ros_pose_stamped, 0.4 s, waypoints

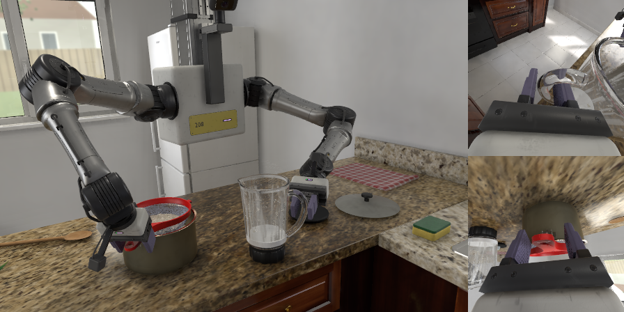R 427 -449 1033, -37 34 -86, -68 -74 0, 60. L 598 -81 1060, 45 -83 -33, -87 -48 1, 31. Base. Camera 1131 -661 1408, -79 56 -25, 59 81 -5
right_pose: {position: {x: 0.4271, y: -0.4493, z: 1.0330}, orientation: {x: -0.899, y: 0.351, z: 0.242, w: 0.097}}
right_gripper: {position: 0.0601}
left_pose: {position: {x: 0.5977, y: -0.0809, z: 1.0597}, orientation: {x: 0.705, y: -0.412, z: 0.495, w: 0.297}}
left_gripper: {position: 0.0307}
base: {forward: 0.0000, left: 0.0000, turn_left: 0.000}

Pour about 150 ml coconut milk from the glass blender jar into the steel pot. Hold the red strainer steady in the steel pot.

right_pose: {position: {x: 0.4304, y: -0.4529, z: 1.0399}, orientation: {x: -0.900, y: 0.350, z: 0.241, w: 0.096}}
right_gripper: {position: 0.0631}
left_pose: {position: {x: 0.5914, y: -0.0744, z: 1.0564}, orientation: {x: 0.706, y: -0.413, z: 0.496, w: 0.293}}
base: {forward: 0.0001, left: 0.0000, turn_left: 0.000}
